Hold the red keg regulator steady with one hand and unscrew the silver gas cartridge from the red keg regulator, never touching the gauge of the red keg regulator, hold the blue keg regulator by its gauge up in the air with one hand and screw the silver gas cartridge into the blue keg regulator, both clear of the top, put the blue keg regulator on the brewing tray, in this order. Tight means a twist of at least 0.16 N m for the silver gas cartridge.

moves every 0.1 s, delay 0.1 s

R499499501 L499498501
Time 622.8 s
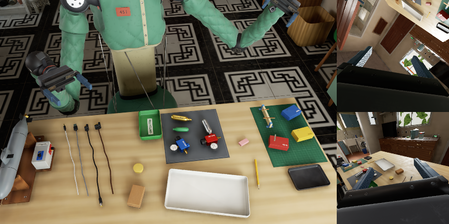C549 R424664408574507433434486426110e364772498 L606648500447507415579541454110e603751603

R499497501 L499496501
R499492501e501493499 L498492501e500493499
R498486500e501486501 L498485501e499486499
R498479501e501480501 L498478501e500480500
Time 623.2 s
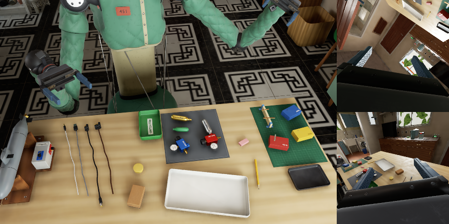C549 R424661408574507433434486426110e364769498 L606645500447507415579541454110e603748603

R498475501e501477497 L499474501e503476499
R499472501e501476493 L499471501e505474498
R499474500e501477495 L499474501e503476498
R499477501e501478499 L498477501e501478499
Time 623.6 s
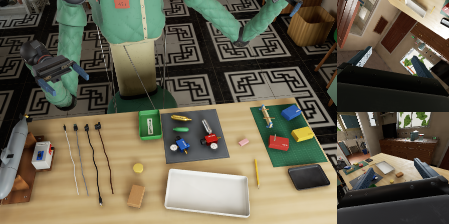C549 R424650408574507433434486426110e364759496 L606634500447507415579541455110e604738603

R498479501e501479501 L498478501e500479500
R498477501e502479500 L498477501e500478499
R499478501e502479500 L499478501e500479499
R499478501e502479500 L499478501e500479499
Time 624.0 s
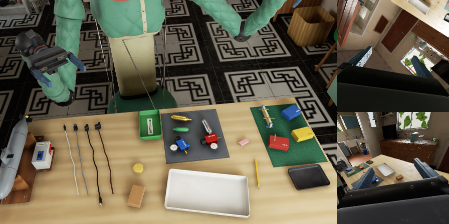C549 R424642408574507433434486426110e364750496 L606626500447507415579541454110e604729603

R499478501e501479500 L499477501e501478499
R498478501e501479499 L498477501e501478499
R498479501e501480500 L498478501e500479499
R499480501e502480500 L498479501e500480499
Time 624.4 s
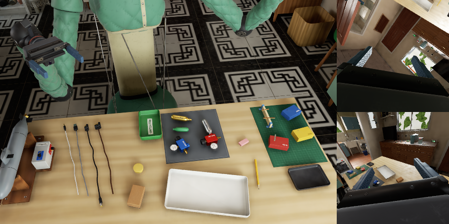C549 R424633408574507433434486426110e364741496 L606617500447507415579541454110e604720603

R499480501e502481501 L499480501e499481500
R499484501e502483506 L499484501e496483500
R498491501e502490505 L499491501e496490500
L498496501
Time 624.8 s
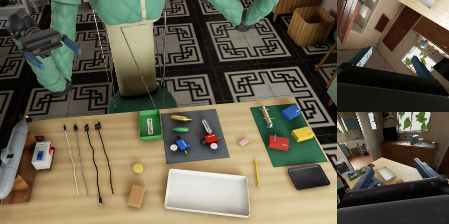C549 R424627409574507433434486426110e364735498 L606611500447507415579541454110e603714603

hold
R499498500
hold
R498498501500500500488 L498498501500500500460
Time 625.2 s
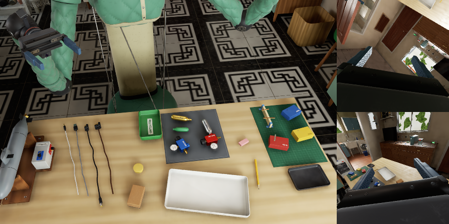C549 R425627408574507433434486426110e364735498 L606611500447507415579541455110e603714603

R503502501501501500500 L498502496501500500460
R512509501503502501500 L497509489502500501460
R520515500505503502500 L497516481504500503460
R525519500506503503500 L497520476505500504466
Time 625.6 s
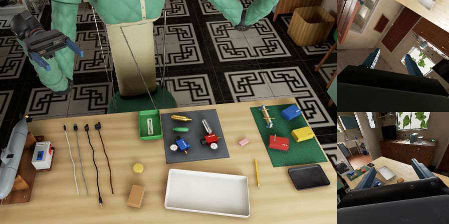C549 R429631408572511432433488427098e367736499 L605615495447509416578544456070e602714603

R529522501507504504500 L496524472506501504500
R533525501509505504500e526505501 L495527469507501504500
R537528501510506505500e531505501 L495531465508500505500
R540530501510506505500e533505501 L495533462508500505500
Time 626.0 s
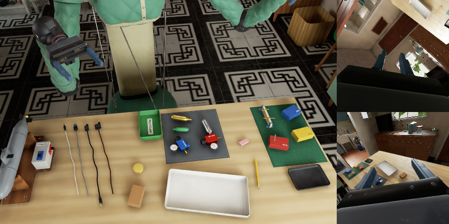C549 R444642408566524429428493431098e377738500 L604627482445513417574554460036e602715602

R542532501511506505500e534504502 L495534460508500506500
R542532501511506505500e535503502 L494534460508500506500
R537528502510505505500e532502501 L495530465508500505500
R528521502507504504500 L496523474506500503500
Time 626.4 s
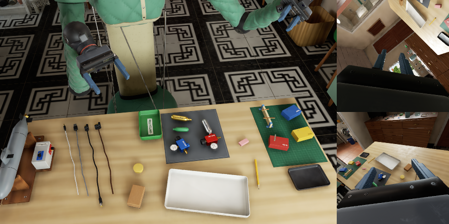C549 R462656408557540428423497437098e391740502 L603642465443518420569564466036e603715598

R522516502506503503500e514499498 L496517479505500502500
R520514502506503502500e484492483 L496515481504500503500
R522515501506503503500e450479463 L496517479504500503500
R523519501506503503500e436468451 L496520477505500503500
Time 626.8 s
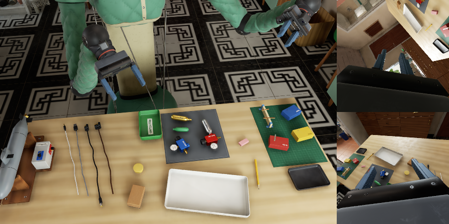C549 R472663408552548429420499440098e384736495 L602650456442521421566569470036e603715594

R524519501506503503500e446463450 L496520476505500503500
R528523501508503503500e463461450 L497523473506500504500
R535526502510504504500e482460450 L497528468507500505500
R540530502511505505500e502465455 L496531464508500505500
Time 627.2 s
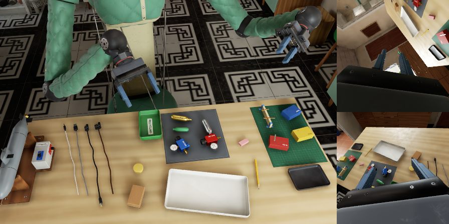C549 R485673408545558432416501446098e368721474 L600661443440524424561576477036e603715588

R542531502511506505500e520475466 L496530465507500505500
R542531503511506505500e532483474 L495528467507500505500
R540529504511505505500e530480473 L495525471507500504500
R539528504511504505500e524470466 L495523473506500503500
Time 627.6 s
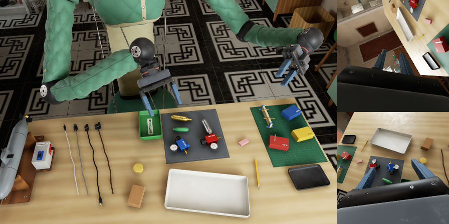C549 R503687409534572439411502454098e378711462 L599674429438528427555582485036e602715577

R536525503510505504500e521462463 L496520476505500503500
R534524503509505504500e522462466 L496518478505500503500
R531522503508504504500e524466472 L497515481504500503500
R530521503508504503500e526469476 L497512484503500502500
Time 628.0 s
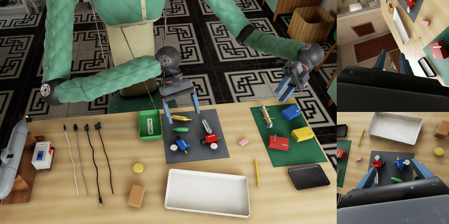C549 R518699410524581446408502461098e386696448 L598683418436530429551586490036e601715569

R528520503508504503500e526470478 L497510488503500502500
R525518502508503503500e526471481 L498506491
R523516502507503503500e527479488 L498503495501500500500
R522514502506503502500e529492497
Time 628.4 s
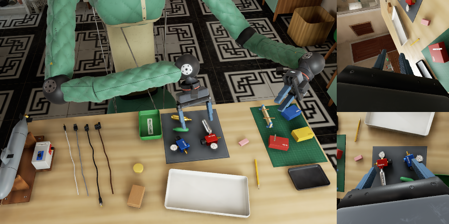C549 R530707410518587454406501466098e397685440 L597687414435531430549587493036e600715566

R519513503505502502500
R517511503505502502500
R515510502504502502500
R512508501503502501500
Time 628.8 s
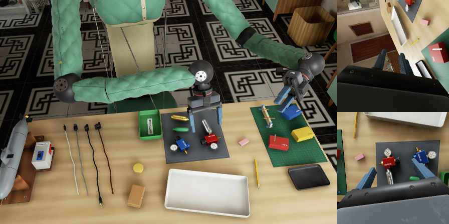C549 R538713411513591460405500470098e406685441 L597687414435531430549587493036e600715566

R510506502503502501500
R506504501
R503501501
hold
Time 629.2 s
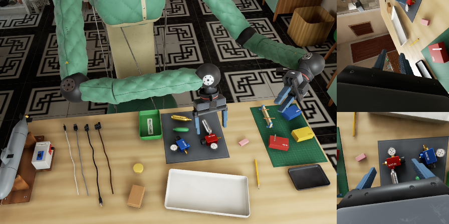C549 R541716411511592462404500471098e411686442 L597687414435531430549587493036e600715566

hold
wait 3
R499497501 L498497501
R498497501
L498497501
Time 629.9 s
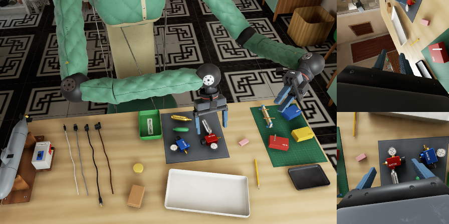C549 R541715411511592462404500471098e411686442 L597687414435531430549587493036e600715566

hold
hold
R500508498501499500500
R500517496
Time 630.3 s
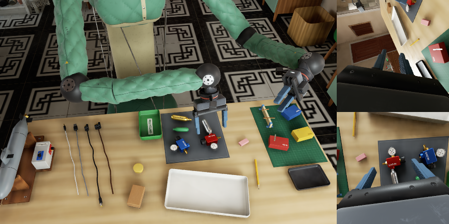C549 R541717411511592463404500471098e411686442 L597687414435531430549587493036e600715566

R500521495
R500518496
R500517497
R500514498
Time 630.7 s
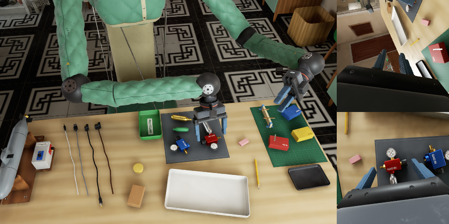C549 R542726409511592463404500470098e410689444 L597687414435531430549587493036e600715566

R500511499
R500509499
R499505500
hold
